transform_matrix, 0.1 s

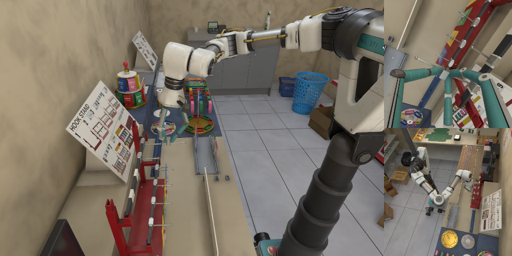R 586 -120 289, 18 0 -98, 98 0 18, 6, tips 0 -18 198, 3 3 199, -4 3 199. Base. Camera 531 526 760, -5 -83 -55, -100 6 0
matrix: 0.001 0.985 0.175 0.586 1.000 -0.002 0.004 -0.120 0.005 0.175 -0.985 0.289; gripper: 0.006; thumb: 0.000 -0.018 0.198; index: 0.003 0.003 0.199; middle: -0.004 0.003 0.199
base: 0.000 0.000 0.000

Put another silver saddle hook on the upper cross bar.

matrix: 0.001 0.985 0.174 0.618 1.000 -0.002 0.005 -0.059 0.005 0.174 -0.985 0.311; gripper: 0.017; thumb: 0.000 -0.001 0.192; index: -0.019 -0.011 0.186; middle: 0.019 -0.011 0.187
